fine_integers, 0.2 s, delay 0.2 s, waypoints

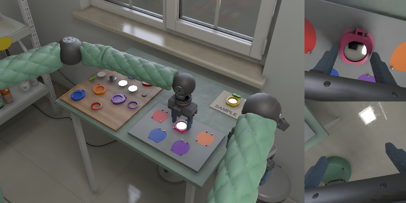R 774 -525 269, 0 0 -100, 0 -100 0, 110. L 877 -130 42, 0 0 -100, 30 -95 0, 61. Camera 274 -820 995, 41 62 -67, 82 -57 -2
77418,-52503,26873,-31405,9,38,11000,87694,-12965,4242,-31017,-4815,-19,6122

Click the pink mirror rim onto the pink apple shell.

77337,-52586,26893,-31414,223,41,11000,87707,-10930,7253,-31023,-4832,-50,6122
